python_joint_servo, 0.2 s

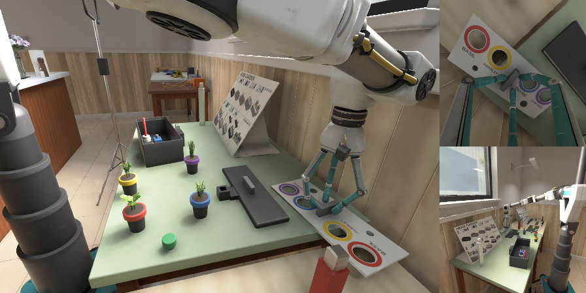R joints 69 56 -85 50 -92 72 87, 588 -514 27, 0 0 -100, 5 100 0, 34, tips 0 -23 200, 20 12 199, -20 12 200. Torso joints 428. Base. Camera 140 -704 362, 53 74 -41, 82 -58 1
arm.servo_j([1.198, 0.983, -1.478, 0.879, -1.597, 1.264, 1.515])
arm.gripper.move(0.034)
arm.move_thumb(0.000, -0.023, 0.200)
arm.move_index(0.020, 0.012, 0.199)
arm.move_middle(-0.020, 0.012, 0.200)
torso.move(0.428)
base.move(0.000, 0.000, 0.000)

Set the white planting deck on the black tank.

arm.servo_j([1.197, 0.982, -1.477, 0.876, -1.597, 1.262, 1.513])
arm.gripper.move(0.026)
arm.move_thumb(0.000, -0.017, 0.200)
arm.move_index(0.016, 0.010, 0.199)
arm.move_middle(-0.016, 0.009, 0.200)
